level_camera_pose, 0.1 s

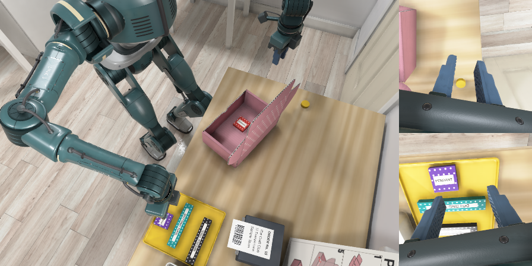R -123 782 184, 1 100 0, 25 0 97, 59. L 244 703 655, 0 100 1, 69 0 72, 26. Base. Camera 865, -3 88 47, 100 4 0
R469696296501600500525500597059 L561676414500600501569500572026 B500500500

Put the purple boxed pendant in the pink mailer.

R465697290500600499535501594059
